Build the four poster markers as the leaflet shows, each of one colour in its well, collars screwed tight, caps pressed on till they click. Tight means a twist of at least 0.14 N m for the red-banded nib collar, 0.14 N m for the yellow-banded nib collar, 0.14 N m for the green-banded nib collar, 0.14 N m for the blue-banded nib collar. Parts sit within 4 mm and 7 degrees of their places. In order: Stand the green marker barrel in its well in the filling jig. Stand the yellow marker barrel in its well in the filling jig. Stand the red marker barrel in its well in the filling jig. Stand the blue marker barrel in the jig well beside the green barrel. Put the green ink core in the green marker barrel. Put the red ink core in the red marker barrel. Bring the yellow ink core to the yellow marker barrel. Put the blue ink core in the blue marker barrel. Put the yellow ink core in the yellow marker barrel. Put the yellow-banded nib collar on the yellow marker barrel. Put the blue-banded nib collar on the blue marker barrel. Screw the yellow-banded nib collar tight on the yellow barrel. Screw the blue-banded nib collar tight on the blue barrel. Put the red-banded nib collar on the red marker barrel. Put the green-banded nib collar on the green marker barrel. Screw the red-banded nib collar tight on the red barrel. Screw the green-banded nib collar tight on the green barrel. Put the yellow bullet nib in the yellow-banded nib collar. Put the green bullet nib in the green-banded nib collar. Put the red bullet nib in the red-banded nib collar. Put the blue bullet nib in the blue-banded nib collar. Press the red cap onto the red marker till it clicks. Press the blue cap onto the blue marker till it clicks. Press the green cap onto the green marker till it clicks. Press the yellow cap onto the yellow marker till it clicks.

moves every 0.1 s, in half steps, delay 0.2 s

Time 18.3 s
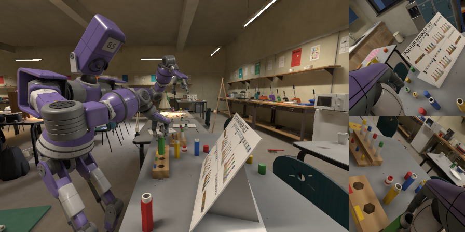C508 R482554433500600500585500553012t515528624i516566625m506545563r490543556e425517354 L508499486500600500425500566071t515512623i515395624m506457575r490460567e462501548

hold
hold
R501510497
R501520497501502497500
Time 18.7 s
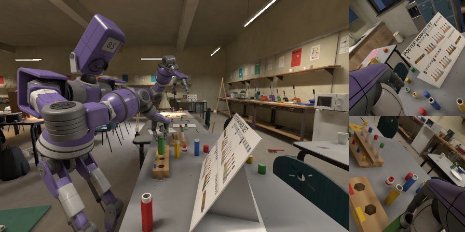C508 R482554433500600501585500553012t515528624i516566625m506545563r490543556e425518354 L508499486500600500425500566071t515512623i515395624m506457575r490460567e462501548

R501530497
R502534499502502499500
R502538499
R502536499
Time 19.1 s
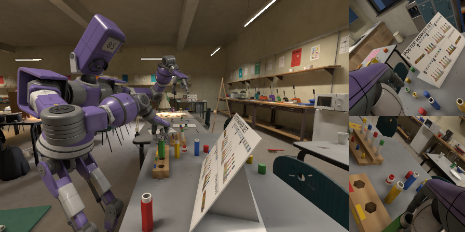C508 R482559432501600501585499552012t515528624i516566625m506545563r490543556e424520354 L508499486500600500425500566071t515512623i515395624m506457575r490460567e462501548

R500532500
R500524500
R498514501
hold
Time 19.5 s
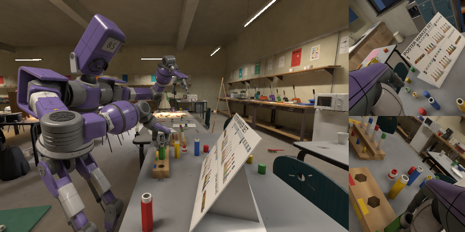C508 R483566432501600502585498552012t515528624i516566625m506545563r490543556e422525354 L508499486500600500425500566071t515512623i515395624m506457575r490460567e462501548

hold
Rt501508498i501492498 L497526486500504500500t500498501i500502501
R502500499t499500500i500499500 L495556470500508500500
Rt500499500i500501500 L491582454500514500500
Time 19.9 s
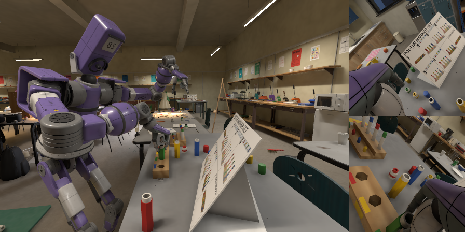C508 R482567432501600502585498552012t515528624i516566625m506545563r490543556e422526355 L508499486500600500425500566071t515512623i515395624m506457575r490460567e462501548

R500496500t500499500i500501500 L489598444500520500500
R500476500t500498500i500502500e507480497 L489608440500522500500
R501452497t500498500i500502500 L489610440500522500500
R499436481500504500500t500492500i500508500m500499504r500499504 L489610444499522498500
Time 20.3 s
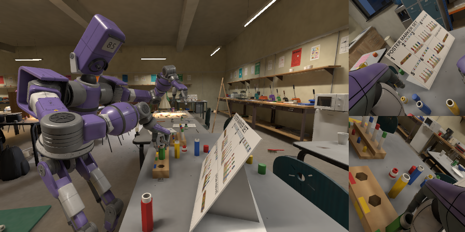C508 R482567432501600502585498552015t515526624i515568625m506545563r490543556e422526355 L506518475500600500433500575068t515510624i515398625m506457575r490460567e461507549

R497428460500510500500i500506500m500500506r500499505 L490612446497522499500
R498440423498516501500i500504500m500500506r500499505 L489612449498520501500e499542486
R497462394499518503500i500501500m500500506r500499505 L490604452500518500500t500496501i500503501
R497480377501520502500i500501500m500499505r500499505 L494584462499512498500t500490501i500508501
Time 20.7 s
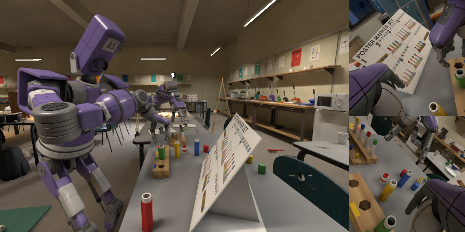C508 R482553426501600502588498548025t515519624i515575625m506544568r490541560e422518351 L504542463500600500447500585068t515510624i515398625m506457575r490460567e460517547

R498488372500520500500 L494562474499506498500t500487500i500511500
R496496375498520501500m500500502e426482454 L498530488500502500500t500490500i500510499
R498502374498520501500 Li500509499
R499508376498520501500 L500500500t500496499i500511500
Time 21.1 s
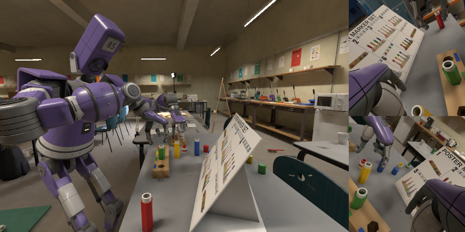C508 R482548399501600501594499534027t515518624i515576625m506543573r490540565e408514340 L502559456500600500453500588050t515498626i515409626m506457575r490460567e460525544

R498514372499520503500 Lt500491499i500512500
R497520377498520501500 Lt500489500i500505500
R497524377500520500500 Lt500490500i500504500
R497528383500518500500e457498489 Lt500498500i500505500m500500499r500500499
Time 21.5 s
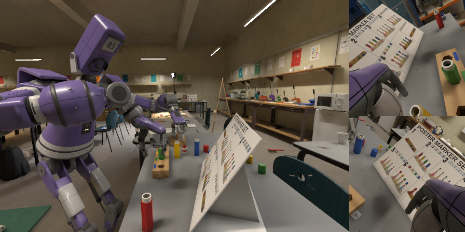C508 R481550372500600500598500520027t515518624i515576625m506543574r490540566e394512333 L502559456500600500453500588036t515490624i515422625m506457575r490460567e460526543

R498532385498518501500e467496491 Li500502500m500500499
R498528413498512501500 Lt500501500
R498520439498506501500 Lt500493499i500506499
R498510468497504499500 Lt500498500i500499500m500500501
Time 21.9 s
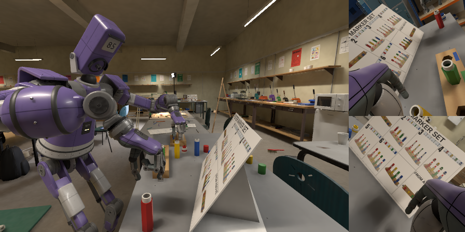C508 R481557347500600500600500506027t515518624i515576625m506544574r490540566e384511330 L502559456500600500453500588029t515486624i515425625m506457574r490460566e461526543

R500502489499502498500 Lt500497500i500502500
Lt500501500i500496500
Li500498500
R501502502 L500502500
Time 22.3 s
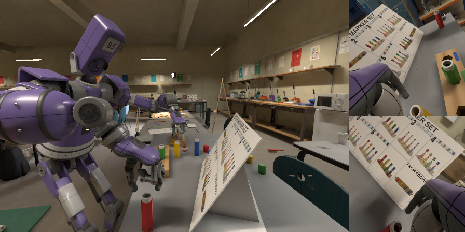C508 R481559341500600500600500504027t515518624i515576625m506544574r490540566e383512330 L502559456500600500453500588025t515482624i515427625m506457574r490460566e461526543

R501508502 L500512500500502500500
R501516502 L500522500
R500524500501498502500 L499532498500504500500
R500528500 L499538498t500497500i500502500
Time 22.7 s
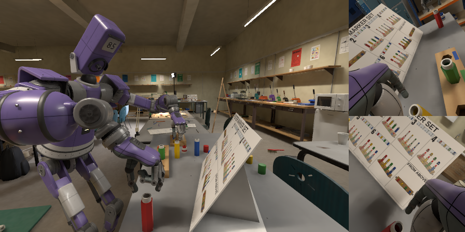C508 R481560341500600500600500504027t515518624i515576625m506544574r490540566e383512330 L502561456500600500454500589027t515483624i515424625m506457575r490460566e460526543

R500530500 L500536500t500495500i500504500
R500530500t500503500i500497500 L500528500
R498526501t500505500i500495500 L500516500t500496500i500504500
R500518500t500505500 Lt500497500i500504500
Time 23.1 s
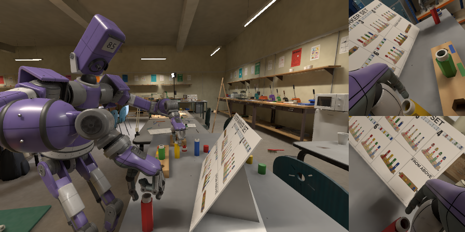C508 R481566341499600500600501505027t515518624i515576625m506544574r490540566e383514330 L502568456500600500456500590022t515479624i515427625m506457575r490460566e459529543

R500512500t500505500i500495500 Lt500497500i500504500
Rt500504500i500495500 Lt499497500i499504500
R500500500t500504500i500495500 Lt499497500i499504500
Rt500504500i500495500 Lt500497500i500504500
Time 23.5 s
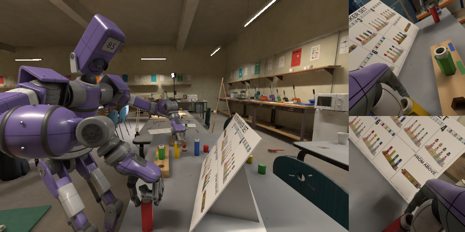C508 R481569341499600500600501505018t515524624i515570625m506543574r490540566e383516331 L502569455500600500455500590016t515476624i516431625m506457575r490460566e459529543

Rt500505500i500495500 Lt500501500i500505500
Rt500504499i500496499 Lt501495499i501505499m500500499
Rt501510497i501490497m500500498r500500498 Lt501488497i502511497m500500497r500500497
Rt501516495i502484495m500500497r500500497 Lt502481495i503515495
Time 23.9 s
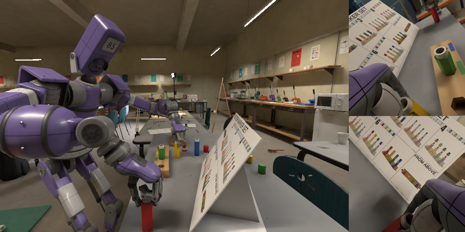C508 R481569341500600500600500505014t515526625i515566626m506544574r490540566e383516331 L502569455500600500455500590015t515475624i515435626m506457574r490460566e459529543

R500496500t501517495i502484495m500500497r500500497 L498496501t501483495m500500497r500500497
R498478505500498500500t501517495i502483494m500500497r500500497 L491474504t502482496i502516495m500500497r500500497
R496456517500494500500m500500497r500500497 L481446505m500500497
R493444542500490500500m500500497 L461424509m500500497r500499497
